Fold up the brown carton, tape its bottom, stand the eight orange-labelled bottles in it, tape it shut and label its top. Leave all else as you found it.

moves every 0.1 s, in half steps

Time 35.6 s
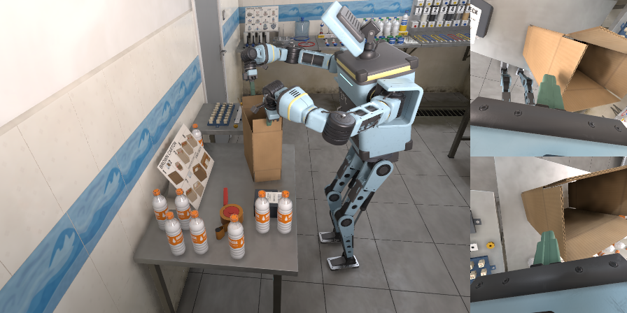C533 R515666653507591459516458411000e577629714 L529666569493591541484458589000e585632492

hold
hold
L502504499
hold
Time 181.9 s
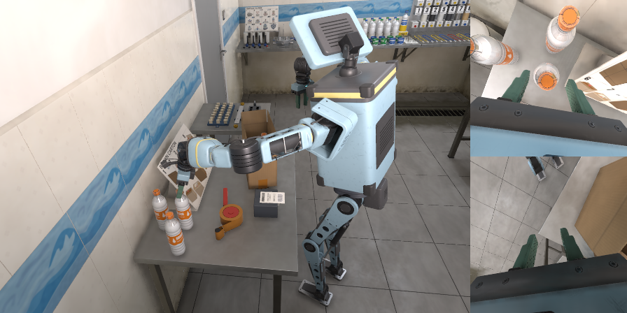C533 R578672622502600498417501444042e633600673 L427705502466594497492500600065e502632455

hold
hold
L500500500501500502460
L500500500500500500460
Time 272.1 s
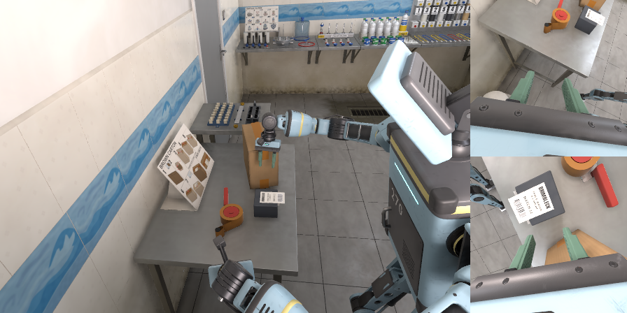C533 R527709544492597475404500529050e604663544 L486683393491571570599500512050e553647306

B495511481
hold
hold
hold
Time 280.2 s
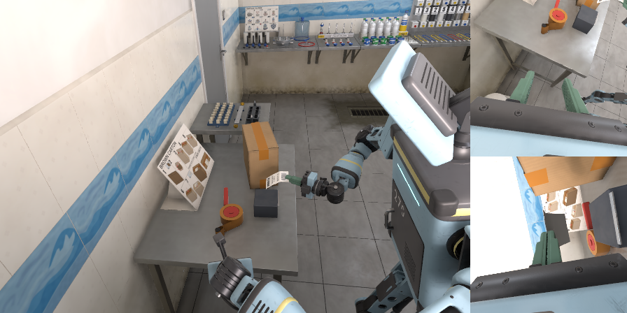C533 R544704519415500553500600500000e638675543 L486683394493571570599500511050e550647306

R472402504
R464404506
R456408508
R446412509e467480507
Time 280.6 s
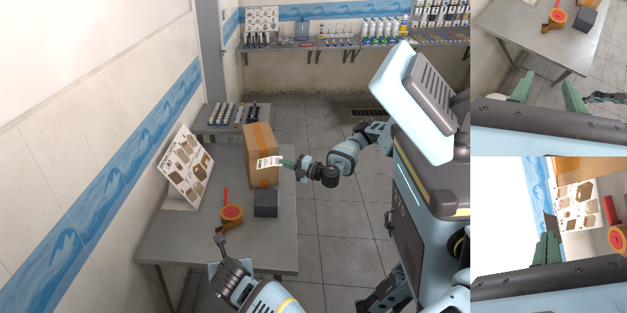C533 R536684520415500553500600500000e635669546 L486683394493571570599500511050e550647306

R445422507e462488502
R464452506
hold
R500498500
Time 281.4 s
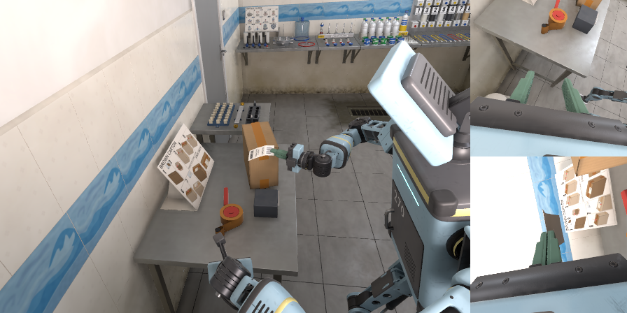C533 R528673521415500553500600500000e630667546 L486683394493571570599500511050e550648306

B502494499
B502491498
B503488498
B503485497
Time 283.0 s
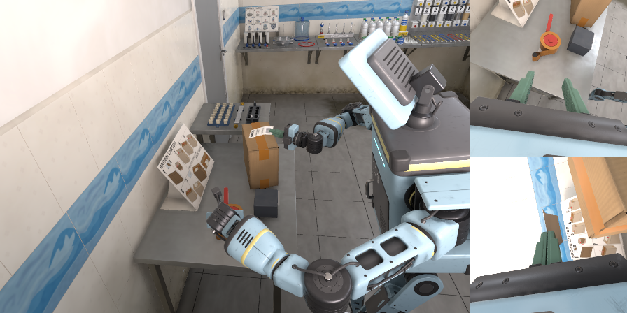C533 R531673566418500557500600500000e634667586 L482683442496571570600500505050e541648351

B509462493
B510461492
B510461492
B510460492
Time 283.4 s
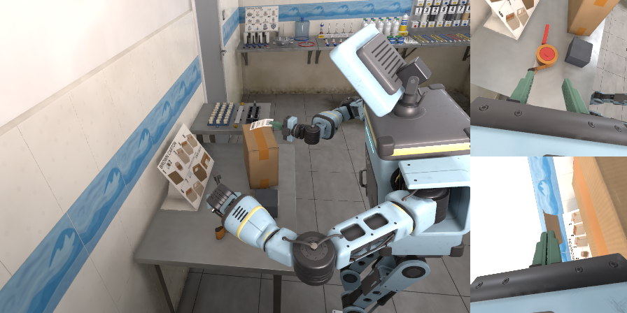C533 R533673586419500559500600500000e636667603 L481683462498571571600500503050e538648370

B509460492
B509459492
B510459492
B510460492
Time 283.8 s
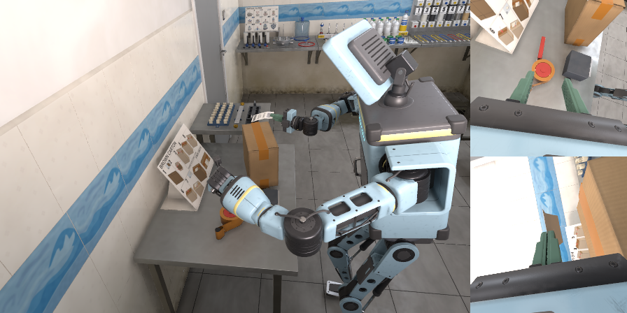C533 R536673606421500561500600500000e639667621 L481683484500571571600500500050e536648390

B510461492
B509461493
B509461493
B509463493
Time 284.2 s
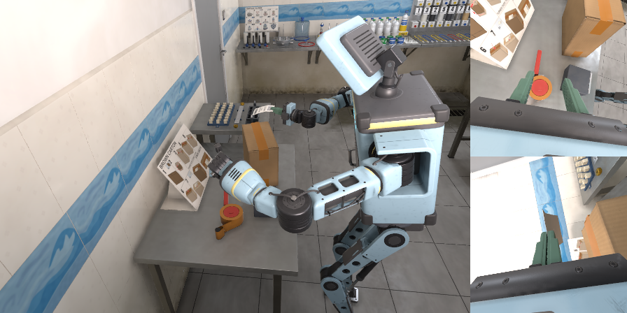C533 R538673625422500562500600500000e642667638 L481683505501571571600500498050e534648410

B509464493
B508465493
B508466493
B508468493
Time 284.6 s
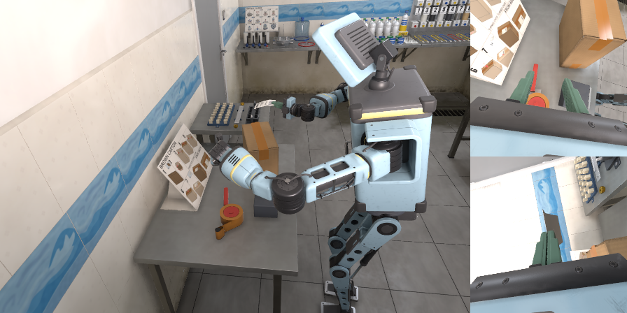C533 R541673643423500564500600500000e645667653 L481683524503571570600500496050e532648428

B507470494
B507472495
B507473495
B506475495
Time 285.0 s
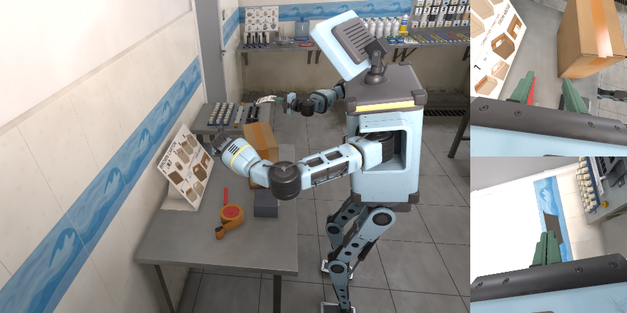C533 R544673657424500565500600500000e648667666 L482683539504571570600500494050e531647442

B505478495
B505480496
B504482497
B504485497
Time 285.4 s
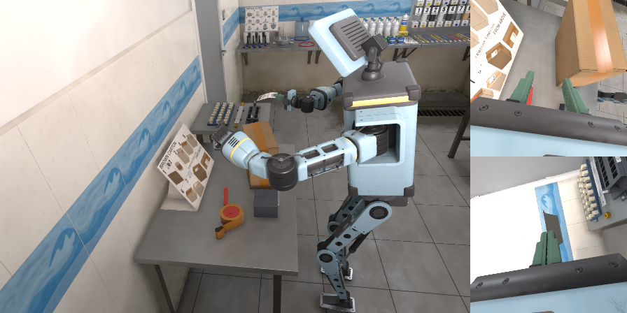C533 R546673668425500566500600500000e650667675 L483683550505571570600500493050e531647453

B503488497
B502490498
B502492499
B501495499
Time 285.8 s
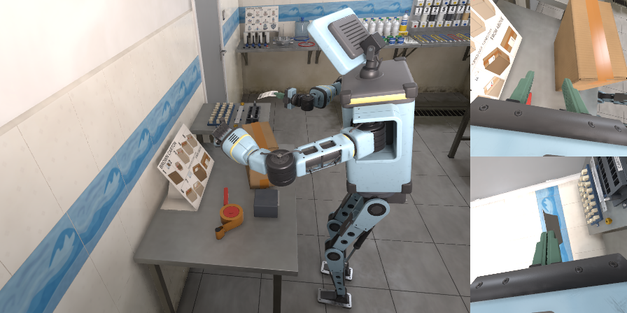C533 R547673673426500567500600500000e652667680 L483683556505571570600500493050e530648458

hold
hold
hold
hold
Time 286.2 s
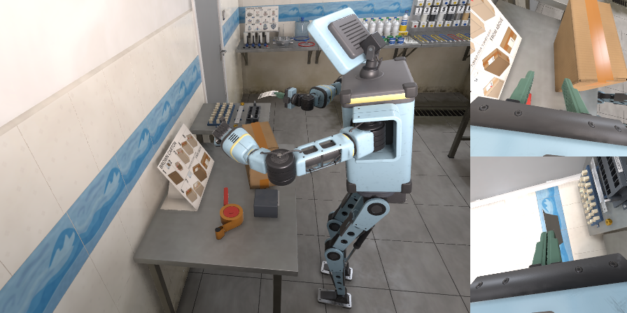C533 R547673673426500567500600500000e652667680 L483683556505571570600500492050e530647458

hold
R487500473500480484500 L514498508499518519460
R473500442503460469500 L527494515495538537460
R470498430505450463500 L532490517495546544460
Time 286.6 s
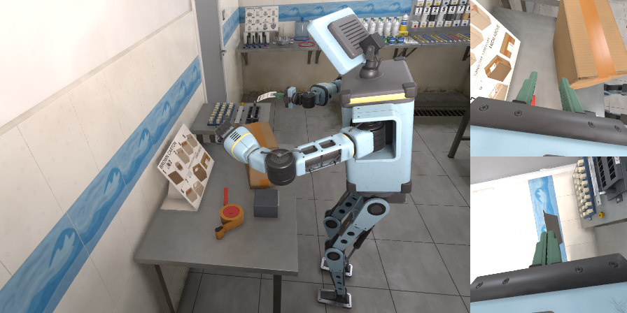C533 R545673668417508556511599502000e653663681 L486682558505573569597513479032e530647459

R470500430506448465500 L533492518495546544468
R470500430507446467500 L531494519494546542500
R472500429506444469500 L530494518493546541500
R476500427507442471500 L530494518494548540500
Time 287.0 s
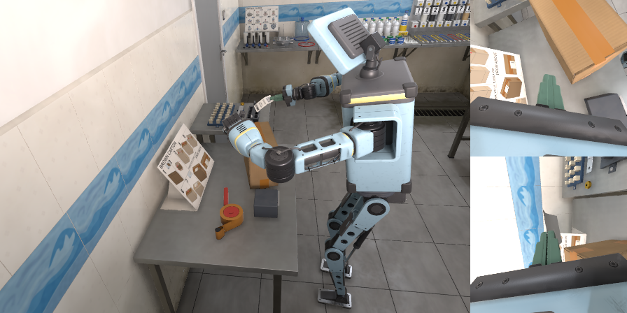C533 R539673652406528522532593516000e654654684 L493681562503578563575540448000e530646460

R477500428506442474500 L530492518494548540500e495484512
R478498430506444478500 L530492518492546536500
R481496435505446484500 L529492516493544533500
R482498439504448486500 L527494515494544531500
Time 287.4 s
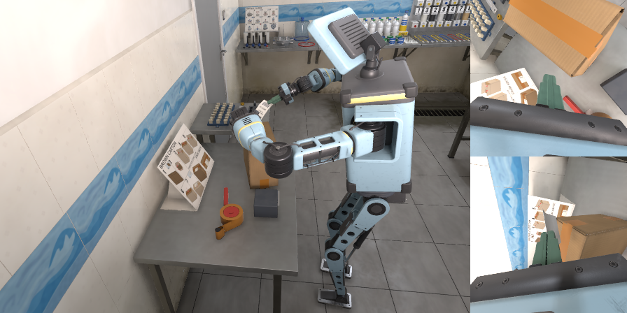C533 R534673638411543485536587535000e650650685 L499679566502581558540553425000e529643463

R483496441505450488500e461482503 L526494513494542531500
R486496441503450489500 L526494513493540529500
R486494441502448492500 L526494513494542526500
R488496440502446492500 L525494516494544526500
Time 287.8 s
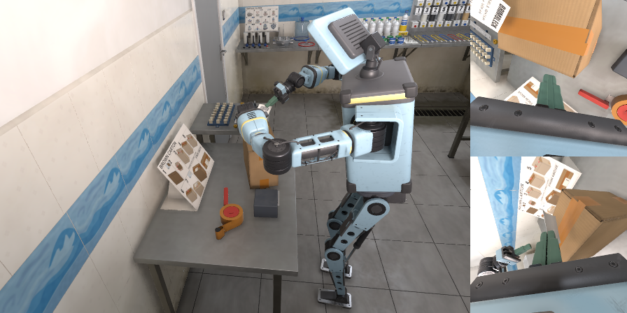C533 R531672625426550456526583549000e640648685 L505678569501585553502553415000e528641466

R488496436501444493500 L527494517493546529500
R488492432498440496500 L530492518492550532500e495480521
R487494430495438498500 L532492517490554533500
R489498433494440501500 L533492518491554530500
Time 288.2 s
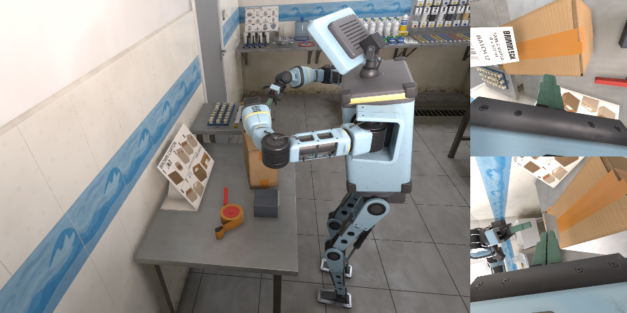C533 R528671611453551428506583555000e624653681 L512677573499588548459544420000e527638471

R494500455496460500500 L531492519491554530500
R498500483498484501500 L530492518491554530500
L533492518490556528500
L535494517489556526500
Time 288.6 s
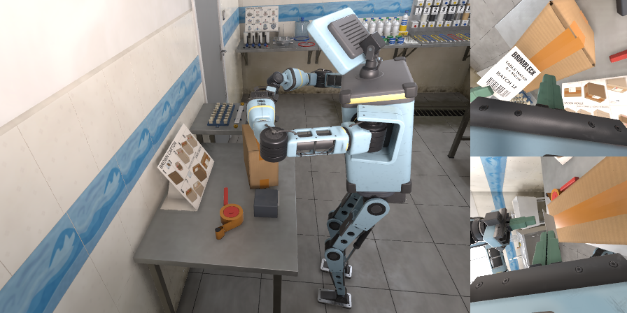C533 R527671605467549420496584554000e616656677 L518675577498591542423525442000e526635477

L533494518489556526500e499478532
L530496518488556525500e499478532
L530508518491552521500e501490531
L527524515492544518500
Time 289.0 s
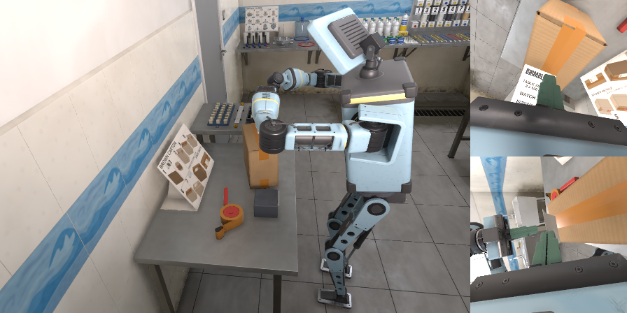C533 R527671605466550420496584554000e616656677 L525675580497593536403505477000e526632484

L516520509495528512500
L508510502
hold
hold
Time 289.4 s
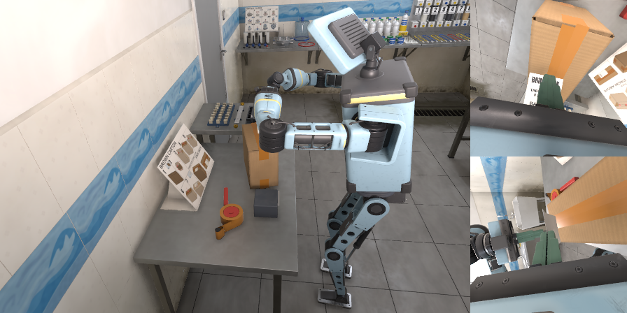C533 R527671605466550420496584554000e616656677 L528678582496594534401500489000e526632486

R500518504 L499508507
R500534509 L501516513
R501544511 L500522516
R500540509500502500500 L500520516
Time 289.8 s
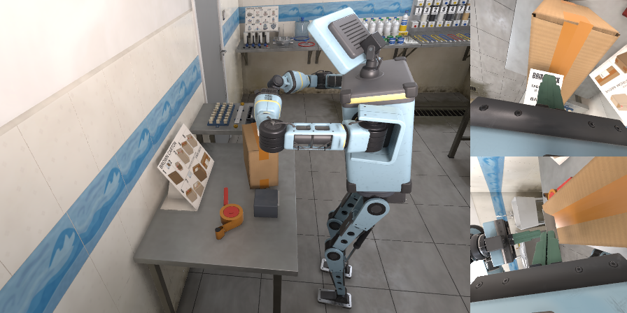C533 R527677607466549420496584554000e618659677 L527681584496594534401500489000e526634488

R500540509 L501520515
R500542509 L501520515
R501542511e506510499 L500520516
R500540509 L500520516
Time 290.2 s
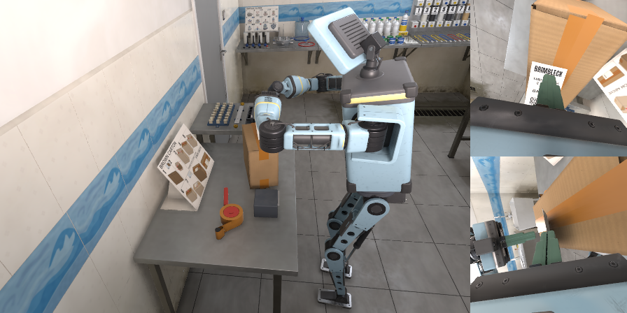C533 R527686609466549420496584554000e619662677 L528685587496594534401500489000e526636491

R501540511 L501520513
R502540508 L501522513
R500524504 L501526511
L499530507
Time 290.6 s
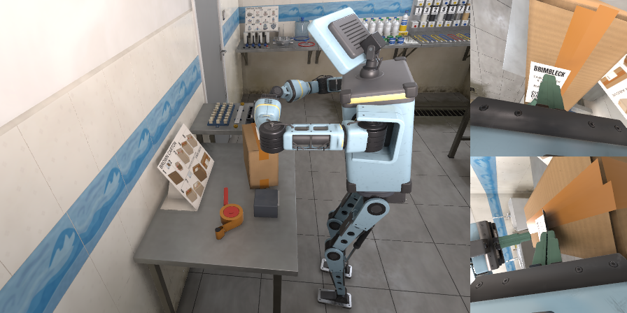C533 R528693610466549420497584554000e620665676 L528690590496594534401500489000e527639494

L500532504
L499530503
L499520503
hold
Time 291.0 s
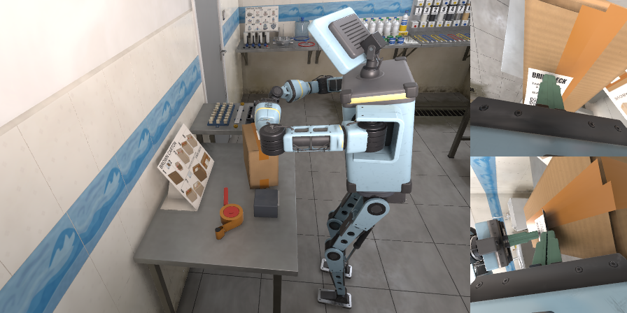C533 R528693610466550420496584554000e620665676 L528694591496594534401500489000e527642494

L500512500499500498500
R500500500
hold
R500498500500500500516 L500510500
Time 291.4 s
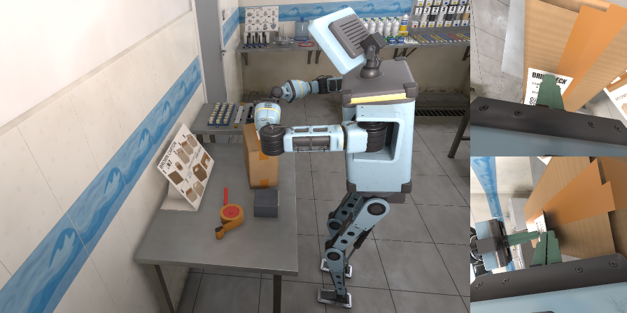C533 R528693610466550420496584554000e620665676 L528695591497594534401500489000e527642494

R500496500 L500508500
R499494503 L500506500
hold
R501494506
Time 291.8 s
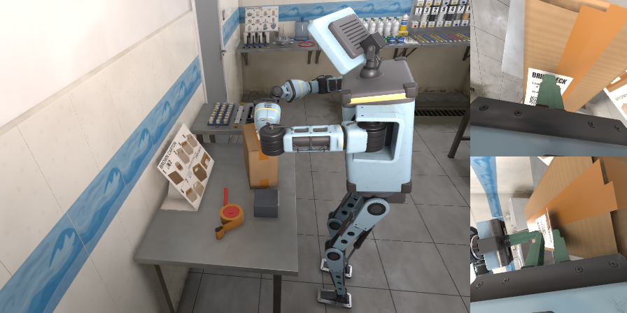C533 R528692611466550420496584554017e620665676 L528695591497594534401500489000e527642494

R510486522
R520472544
R524466555
R523464554e531472519 L498506505e499494507
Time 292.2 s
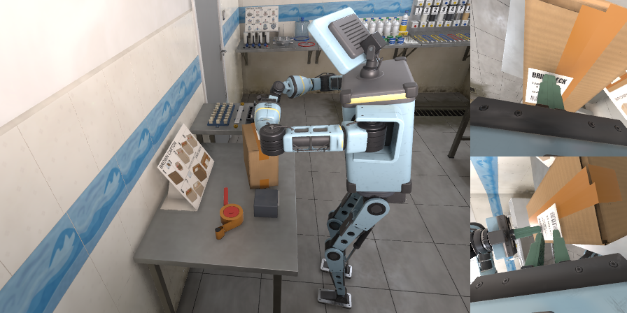C533 R531687618465550420497584554017e625662679 L528695591497594534401500489000e527642494

R521460546 L498506529
R518456541 L495506553
R515454540 L493506570
R514458538 L494506572
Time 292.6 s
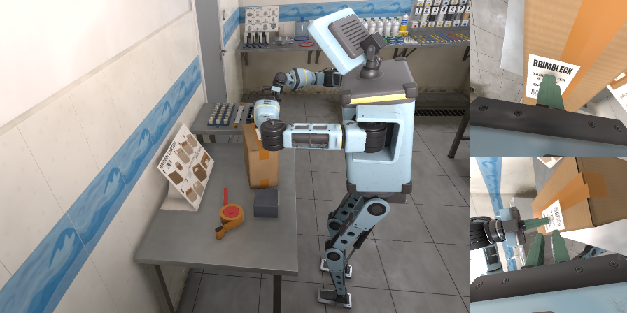C533 R535678627465550420497584554017e630656682 L527694599497594533401501489000e529641504

R508474523 L493506570
L493506563503500501530
L496500539
L498496517
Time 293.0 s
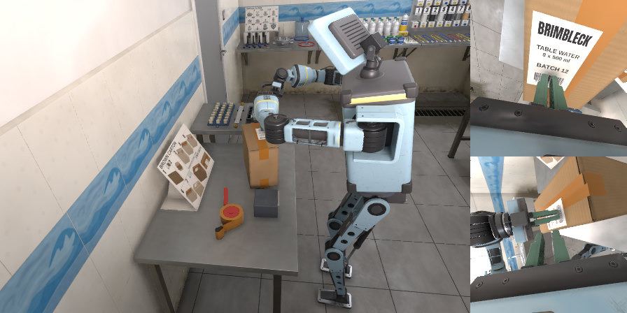C533 R536675630466550420497584554017e631655682 L526694611497594533401501489012e533642515

R499500503 L497502504
L499506489
L503508464
L506508440e477496442
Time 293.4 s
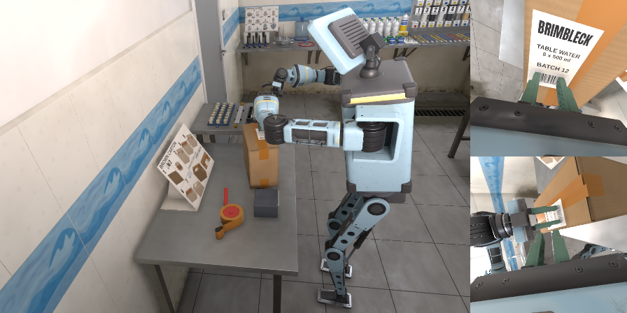C533 R536675631466550420496584554017e631655682 L526694609496594535401500489030e532643512

L505506426e476492431
L505506422
L505506422
L505506426
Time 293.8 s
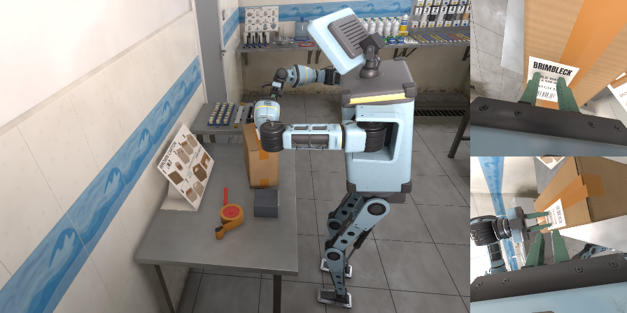C533 R536675630466550420497584554017e631655682 L527694595496593536401500489030e527642497

L504506450
hold
hold
hold
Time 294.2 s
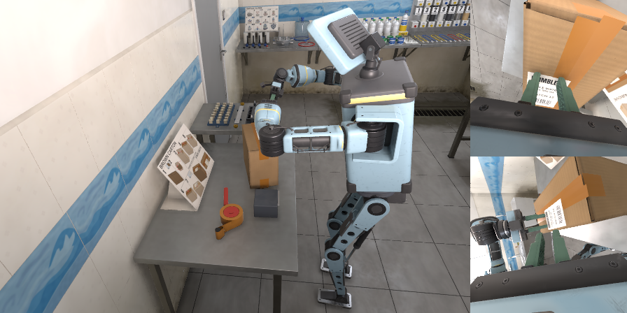C533 R536675630466550420497584554017e631655682 L528695589497594535401500489030e527642492

R504470507500500500540 L502472478497502499540
R506438515500500500540 L503440464497502499540
R508422518500502500540e503468505 L503418460501500502540
R509428516499500498540e500468504 L504424461500500500540
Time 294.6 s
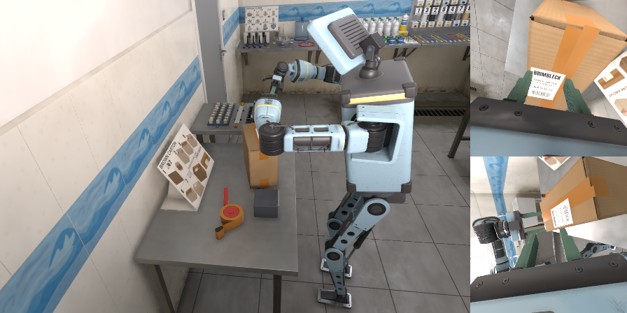C533 R537664633465550421497584554046e632651683 L528684583497594535401500490062e526636487

R510428518500500500540 L501424461497500499540
R508436518500500500540 L501430465497500499533
R504458511500500500535 L502454478500500500500
R501486502
